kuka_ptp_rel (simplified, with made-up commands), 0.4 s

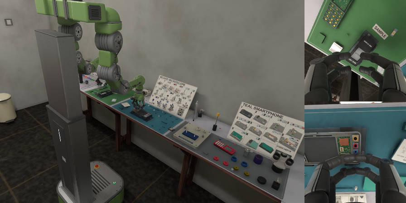R joints -19 -4 34 56 148 102 77, 468 -65 27, 2 0 -100, -1 100 0, 0, tips 18 -5 128, 18 5 128, -18 6 131, -18 -6 131. L joints 28 -6 43 59 140 119 -121, 450 399 101, 0 0 -100, 60 -80 0, 19, tips 19 17 131, 18 -17 131, -18 -17 131, -18 17 131. Torso joints 848. Base. Camera -566 -1034 807, 70 56 -45, 65 -76 7

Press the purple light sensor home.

R: PTP_REL {A1 -0.36, A2 -2.44, A3 3.65, A4 2.55, A5 -2.21, A6 5.07, A7 -2.30}
R: SET_thumb({thumb_x 0.0, thumb_y -3.9, thumb_z 1.1})
R: SET_index({index_x 0.0, index_y 4.8, index_z 1.9})
R: SET_middle({middle_x 0.0, middle_y 4.2, middle_z 1.4})
R: SET_ring({ring_x 0.0, ring_y -4.2, ring_z 1.4})
L: PTP_REL {A1 0.06, A2 -0.36, A3 0.25, A4 0.30, A5 -0.08, A6 0.19, A7 -0.17}
L: GRIP(18.2)
